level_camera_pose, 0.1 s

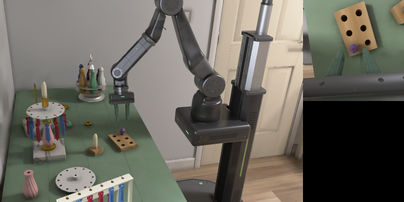R -93 765 1414, 8 97 -24, -95 0 -32, 37. Base. Camera 867, 2 43 90, 100 -6 0
R477691604508597476405500468037 B500500500

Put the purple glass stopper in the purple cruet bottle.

R477692603
